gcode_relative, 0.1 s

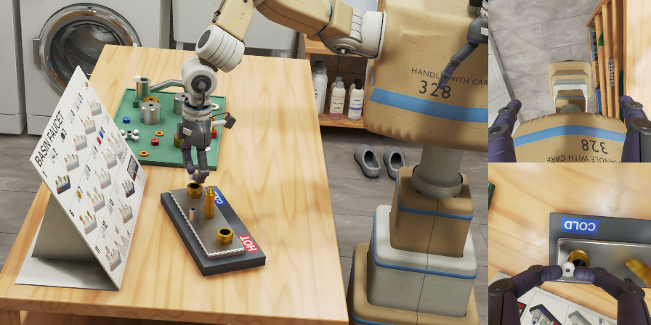R 368 -565 934, -1 0 -100, 85 52 -1, 12, tips 0 -17 130, 0 12 130. L 285 -7 1186, 0 0 -100, 0 -100 0, 126, tips 0 75 146, 0 -74 147. Base. Camera 1847 -322 1810, -87 -8 -48, -13 99 8

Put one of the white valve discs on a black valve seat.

T1 G91 G1 X1.1 Y0.1 Z-0.4 A0.0 B0.0 C0.0 S0.0
T2 G91 G1 X-0.3 Y-0.3 Z0.1
